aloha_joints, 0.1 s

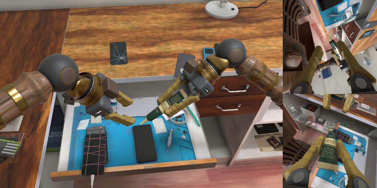R joints 80 18 125 94 112 76 -26, 409 77 302, -26 77 -58, 96 25 -10, 28. L joints 160 59 42 120 -37 -58 130, 380 184 328, 16 -58 -80, 98 4 17, 39. Torso joints 242. Camera -19 187 812, 68 -7 -73, -10 -100 0
[2.797, 1.027, 0.739, 2.086, -0.637, -1.011, 2.270, 0.39, 1.399, 0.314, 2.182, 1.641, 1.953, 1.334, -0.457, 0.28, 0.242]

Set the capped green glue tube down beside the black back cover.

[2.807, 0.876, 0.702, 2.052, -0.603, -1.018, 2.538, 0.39, 1.401, 0.305, 2.182, 1.639, 1.940, 1.343, -0.527, 0.25, 0.241]
